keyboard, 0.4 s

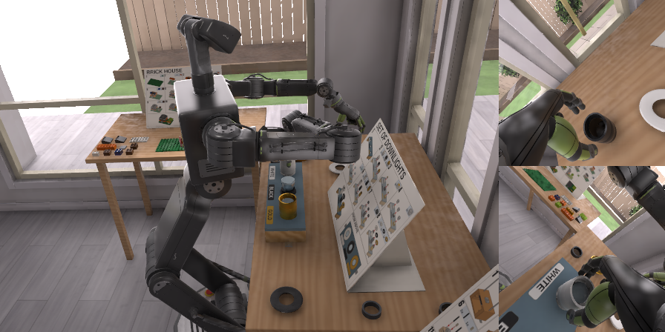R 74 811 1357, 1 100 -2, -11 3 99, 63, tips 15 8 124, 24 86 125, 7 85 126, -10 40 64, -21 39 58. L 351 836 1572, 0 100 0, -97 0 23, 66, tips 15 -7 125, 24 -88 126, 6 -87 126, -10 -40 66, -22 -39 60. Base. Camera 1752, -4 52 85, 100 8 0

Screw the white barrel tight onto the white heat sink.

R> q31 ring 0 0 1 L> x1
